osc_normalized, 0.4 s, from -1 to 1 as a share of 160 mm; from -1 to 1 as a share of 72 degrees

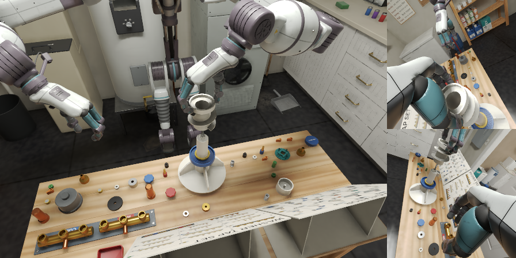R 527 -354 334, 0 1 -100, 53 85 1, 49, tips 21 23 153, 34 93 155, 9 93 155. L 556 6 396, 0 0 -100, -17 98 0, 71, tips 22 -13 153, 33 -106 154, 9 -105 154. Camera 1079 -138 835, -68 15 -72, 23 97 -2

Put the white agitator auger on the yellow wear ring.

[0.000, 0.000, 0.000, 0.000, 0.000, 0.000, 0.17, 0.000, 0.000, 0.000, 0.000, 0.000, 0.000, 0.000, 0.000, 0.000, -0.002, 0.003, -0.116, 0.000, 0.000, 0.000, 0.04, 0.000, 0.000, 0.000, 0.000, 0.000, 0.000, 0.000, 0.000, 0.000]
